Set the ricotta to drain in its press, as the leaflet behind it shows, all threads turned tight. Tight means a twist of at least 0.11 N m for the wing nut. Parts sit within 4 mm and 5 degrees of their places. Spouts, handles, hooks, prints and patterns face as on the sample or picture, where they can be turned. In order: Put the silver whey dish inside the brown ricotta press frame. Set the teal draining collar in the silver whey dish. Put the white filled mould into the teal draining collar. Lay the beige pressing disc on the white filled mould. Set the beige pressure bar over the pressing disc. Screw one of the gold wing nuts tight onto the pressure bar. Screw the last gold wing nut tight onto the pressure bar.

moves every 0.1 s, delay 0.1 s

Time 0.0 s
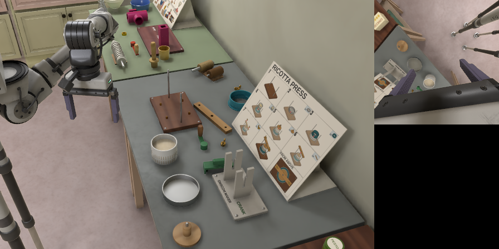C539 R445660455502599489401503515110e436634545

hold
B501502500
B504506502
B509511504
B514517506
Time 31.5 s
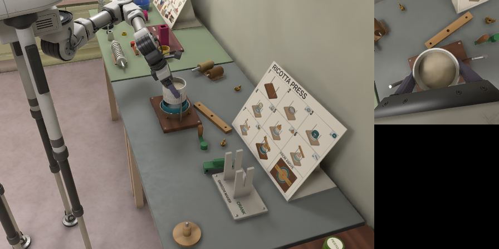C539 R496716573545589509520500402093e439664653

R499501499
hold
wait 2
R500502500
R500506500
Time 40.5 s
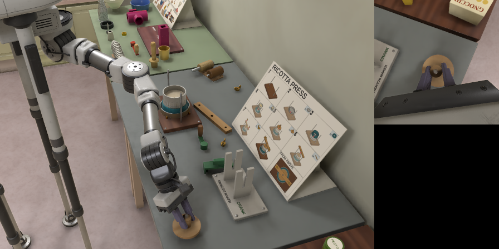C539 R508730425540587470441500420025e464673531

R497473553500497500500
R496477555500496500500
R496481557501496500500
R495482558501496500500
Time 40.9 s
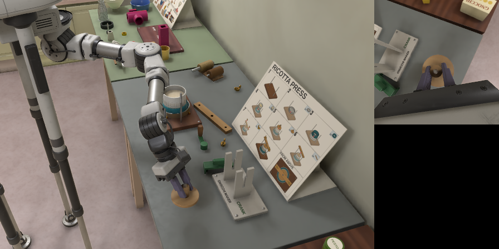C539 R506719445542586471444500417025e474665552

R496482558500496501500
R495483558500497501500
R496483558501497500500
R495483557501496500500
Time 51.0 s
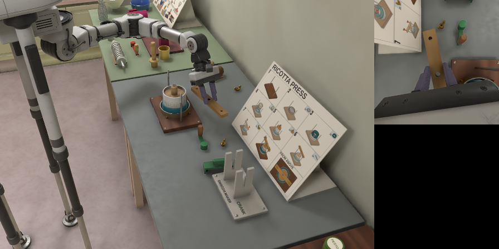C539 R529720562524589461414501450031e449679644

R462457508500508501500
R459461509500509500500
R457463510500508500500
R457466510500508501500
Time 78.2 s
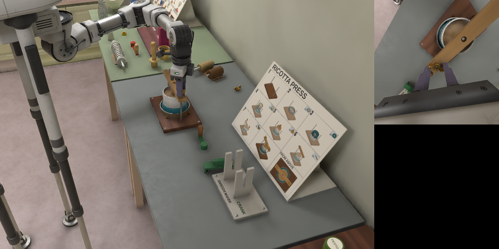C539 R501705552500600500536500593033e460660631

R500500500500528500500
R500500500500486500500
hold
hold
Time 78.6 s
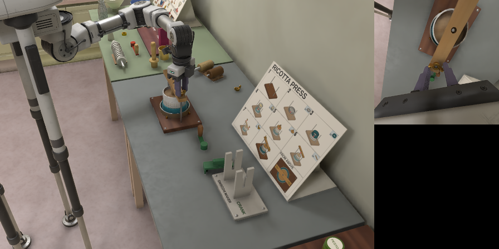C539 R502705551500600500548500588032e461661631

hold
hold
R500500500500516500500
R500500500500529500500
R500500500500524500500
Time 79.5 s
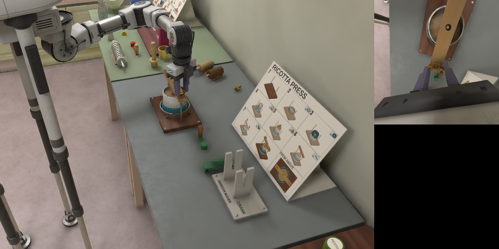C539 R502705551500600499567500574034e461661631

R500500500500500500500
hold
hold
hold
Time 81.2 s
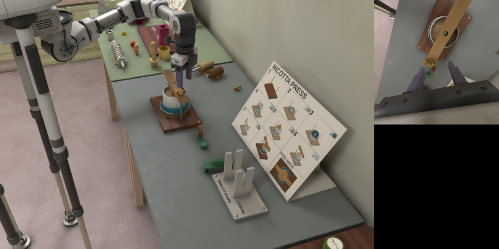C539 R505695557499600501545500589055e459652631

R533507542501454505500
R534513543500451505500
R534515542499451505500
R534516541499451505500
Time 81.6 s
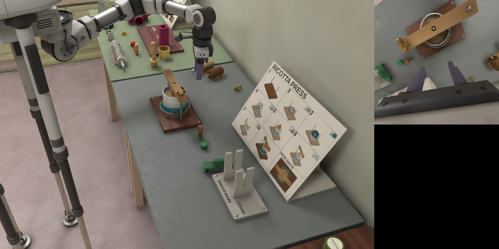C539 R519698574492600498483501599055e457651634

R534517541498451504500
R534517540498451504500
R535517541497450503500
R536517540496451502500
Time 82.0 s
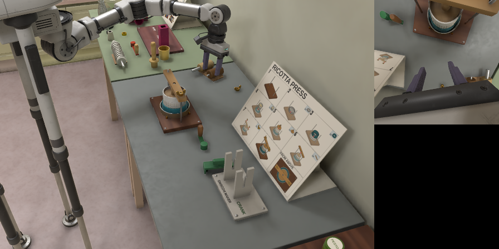C539 R532705590490599489424500565055e456654635

R537517540496451501500
R537518539495451501500
R537520538495451500500
R537524536495452499500e505519496
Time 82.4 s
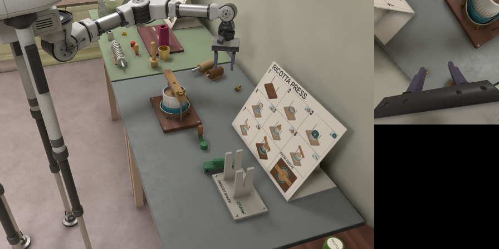C539 R547712606499598478400499502055e458659634

R536527532496455499500
R529529523497466499500
R522528514499479498500
R513522505500490498500
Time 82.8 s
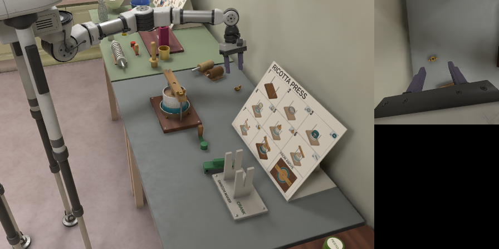C539 R559723618513596476414499449055e461666631

R507513501
R502507499
R501503498
hold
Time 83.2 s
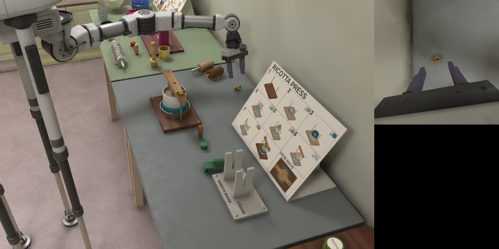C539 R562728619515596477417500444055e462670629

hold
R500500500
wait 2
R500505499
R501511497
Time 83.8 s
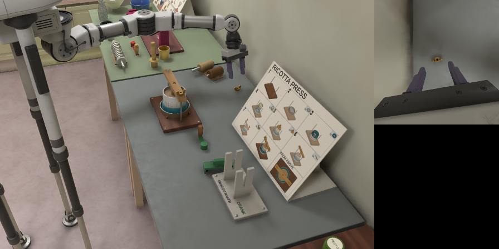C539 R562728619515596477417500445055e462670629

R502520495
R503526494
R503527495
R504522495
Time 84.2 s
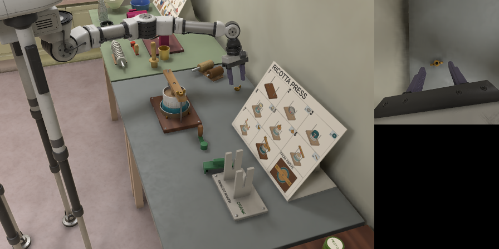C539 R563737617515596477417500445055e463673628

R503516496
R502511497
hold
hold
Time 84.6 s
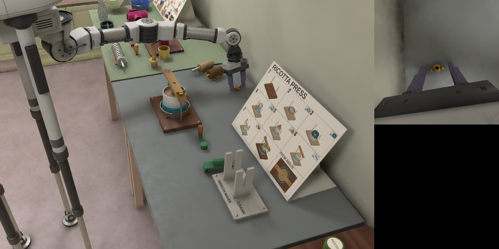C539 R564743616515596477417500445055e465677625

R500500500
R500500500500500500475
hold
hold
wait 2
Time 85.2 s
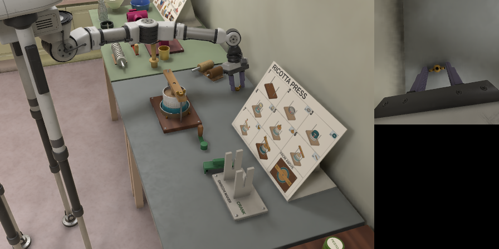C539 R564743616515596477417500445038e465677625

hold
hold
R500500500500500500492
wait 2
R500494500
R499486500
R492473498499498500500
R483464496499496500500
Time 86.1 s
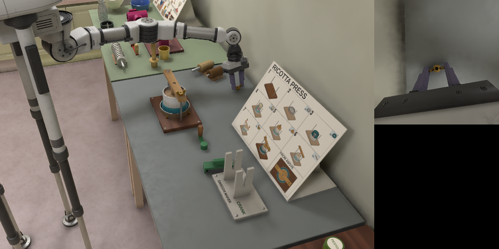C539 R564740616515596477417500445036e465676625

R471460493500492500500
R461462490500489500500
R453467488500487501500
R450471487499487501500
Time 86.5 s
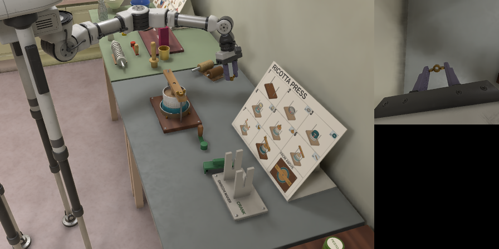C539 R554726613518596479423501437036e454668640

R448474486499487501500
R448476486499487501500
R448476486500488501500
R448477486500488501500
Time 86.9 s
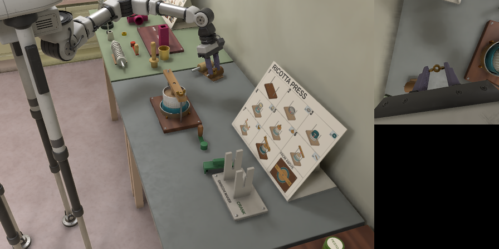C539 R533715607522596482436500424036e437658653

R448477486500487501500
R448477486499487501500
R448476486499487501500
R448477487500487501500e466479507
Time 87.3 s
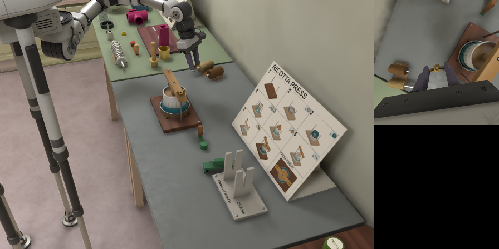C539 R513706602524596486450500413036e423648659

R450480487500488501500
R453484488500490500500
R462492490500493500500
R472500493
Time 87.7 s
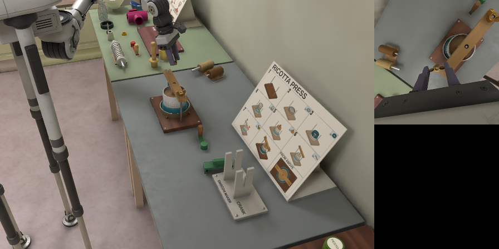C539 R493698597526596490465500406036e409640662

R485506495
R495508498
R500506500
R500504500
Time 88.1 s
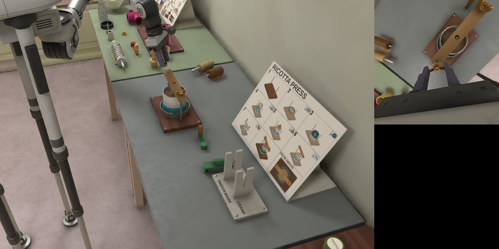C539 R485699595526596491467500405036e404639663

R500501500
hold
hold
R501500500
R503502499
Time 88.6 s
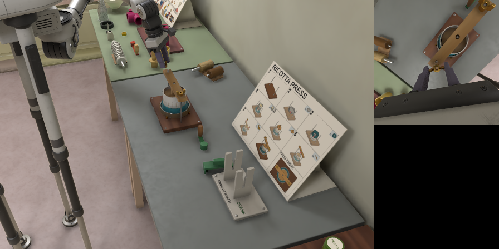C539 R485700595526596491467500405036e404640663

R505503499
R506503498
R505503498500499500500
R505503498
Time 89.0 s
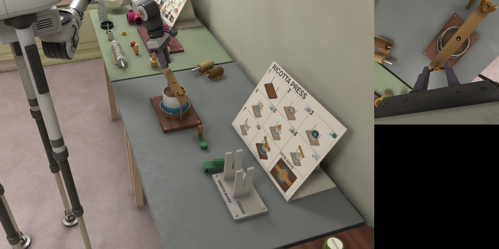C539 R487701594526596491467500405036e406640662

R504503499
R502503500
R500503500
R499503500
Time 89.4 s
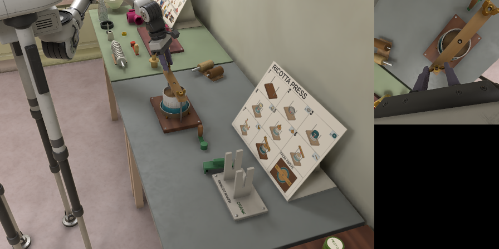C539 R488702594526596491468500405036e408640662

R499504500
R500505500
R500506500
R500506500
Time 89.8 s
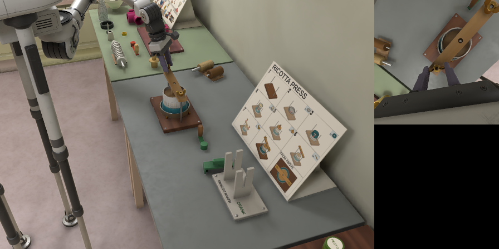C539 R488704594526596491468500405036e408641662

R500505500
R500500500500500500500
hold
hold
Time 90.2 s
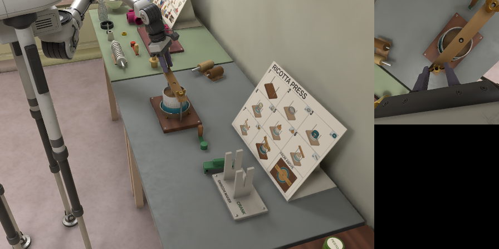C539 R488704594527596491468500405036e408641662

hold
hold
hold
R500501500499510501500
R500501500499521501500
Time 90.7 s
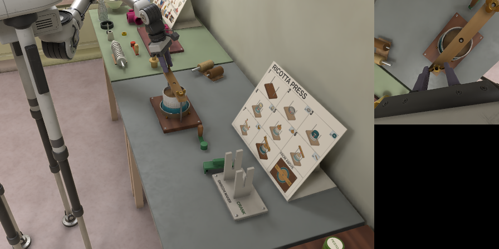C539 R488704594527596491468500405036e408641662

R500502499500533500500
R500502499500541500500
R500502500499546500500
R500502500499548500500
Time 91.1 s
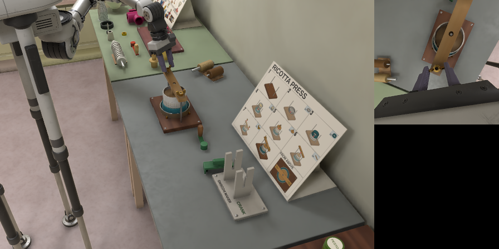C539 R488704594521596482433500425036e408648664

R500502500500548500500
R500502500500548500500
R500501500500547500500
R500501500500547500500
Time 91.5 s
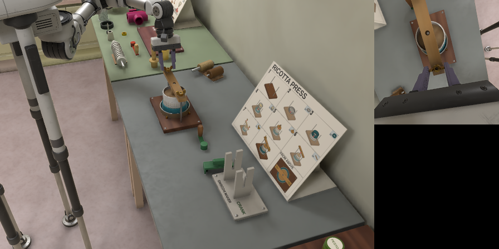C539 R488704594505596473402500482036e413657664

R500501500500548500500
R500501501500548500500
R501501501500548500500
R501501501500547500500e523496489
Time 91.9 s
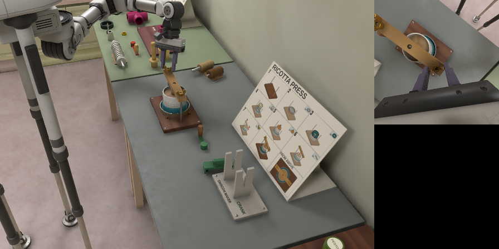C539 R487704594487596475411500546036e423662661

R501501500500547500500e520481488
R501501500500548500500e517469487
R501501500500548500500e515467486
R501500500500548500500e513467485
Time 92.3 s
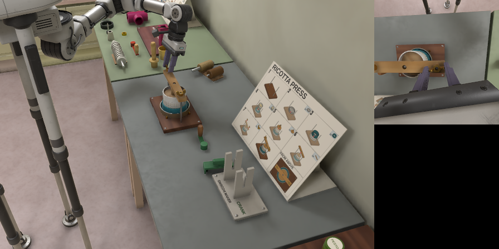C539 R487704594475596488458500591036e431656657

R501499500500547500500e511476487
R501498501499545500500
R501498500499536500500
R501497500500524499500
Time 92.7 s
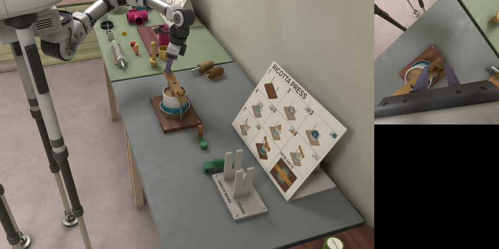C539 R487704594472596506521500598036e436647652

R501497499500512500500e502496498
hold
hold
hold
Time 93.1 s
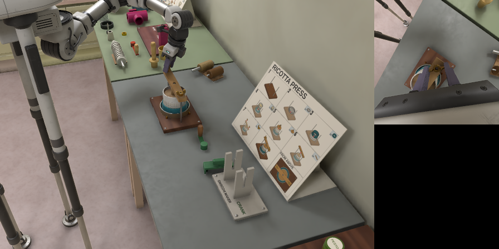C539 R487704594474596512542500591036e438647651

R500500500
hold
hold
hold
R500500500500500500511
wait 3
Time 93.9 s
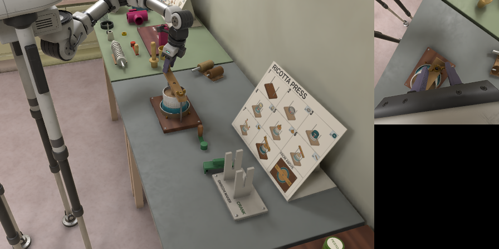C539 R487704594474596512542500591047e438647651

hold
R500499499497500494500
R501498499493499487500
R500497500491499483500
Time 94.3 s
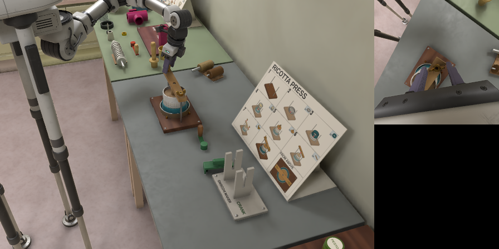C539 R487704594479597510542500591047e437647651

R499498501492500482500
R493500502494500487500
R485500504
R481500498
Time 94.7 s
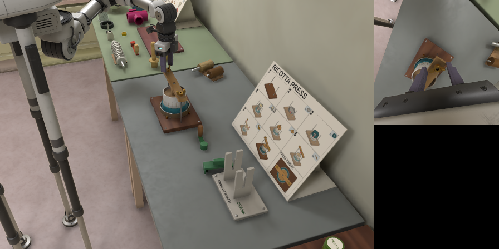C539 R485704594500600500542501591047e424650659

R483500489
R498500489500494501500
R516500495500486501500
R528501496500480501500
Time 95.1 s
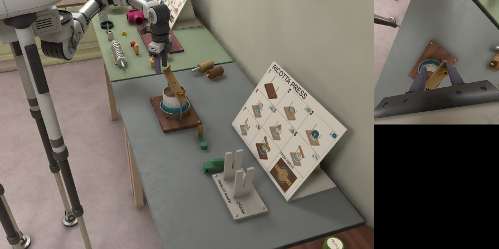C539 R482703592500600499537501593047e422650660

R530501491500479500500
R523500484501479500500
R513500481501479500500
R501500481500479500500
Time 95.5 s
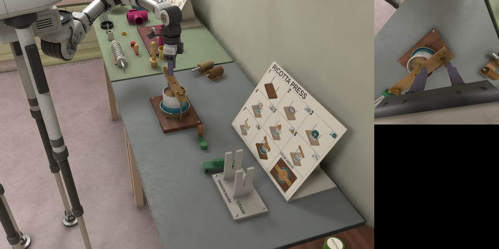C539 R492704587499600500508500600048e431647655

R490500485500479499500
R482500492500479500500
R479500499500480500500
R484500509500479500500
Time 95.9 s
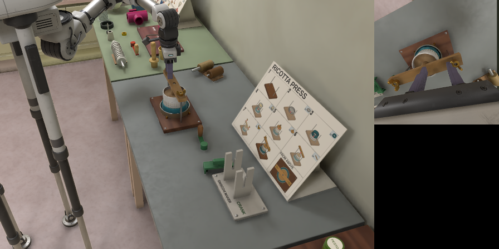C539 R488704582499600500479500598047e433644653

R491500516500479500500
R503500521500479500500
R513500523500480500500
R523500520500479500500
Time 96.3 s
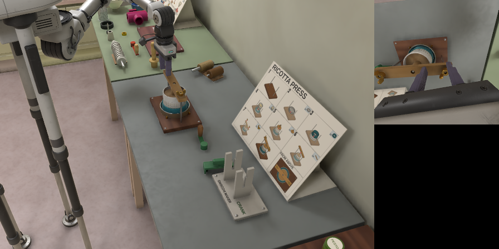C539 R486704589500600500452500588047e426642656

R527500515500479501500
R526500504500479500500
R522500494501480500500
R512500486501480500500
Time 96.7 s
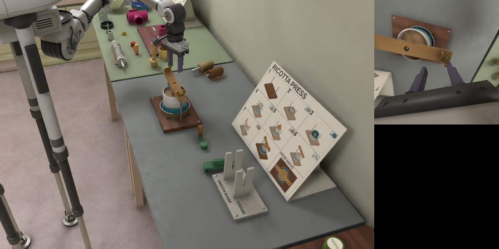C539 R496704593499600499428500570048e428641655

R503500481500479500500
R492501482500479500500e505499497
R485500485500479500500e500505502
R482500496500480500500e491504507
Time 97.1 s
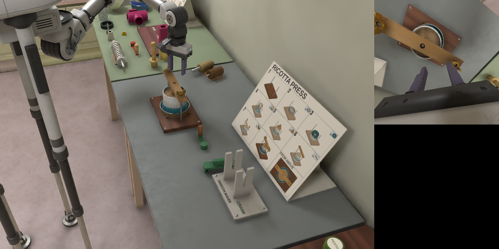C539 R496704587499600500412499547047e433639651

R482500507500479500500
R487500519500479500500
R493500527500479500500
R502500531500479500500
